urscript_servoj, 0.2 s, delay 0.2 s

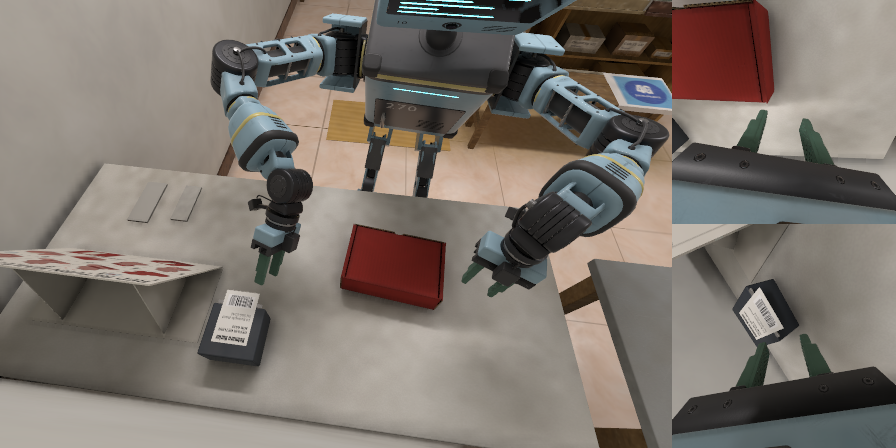R joints 143 40 -119 91 -116 57 -10, 707 -287 119, 64 -15 -75, -71 24 -66, 44. L joints 136 27 -95 71 -79 84 27, 652 159 162, 13 -15 -98, 28 95 -11, 46. Torso joints 317. Base. Camera 945 -92 770, -52 -9 -85, -20 98 1
servoj([2.4970, 0.6936, -2.0794, 1.5796, -2.0208, 1.0024, -0.1771]) # right
rq_move(152) # right
servoj([2.3657, 0.4757, -1.6496, 1.2336, -1.3787, 1.4575, 0.4795]) # left
rq_move(149) # left
set_torso([0.317])
set_base([0.000, 0.000, 0.0000])

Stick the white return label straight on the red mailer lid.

servoj([2.4518, 0.9681, -2.1190, 1.7020, -2.4388, 0.5897, -0.3032]) # right
servoj([2.3675, 0.4739, -1.6527, 1.2277, -1.3840, 1.4574, 0.4805]) # left
set_base([0.000, 0.000, -0.0001])
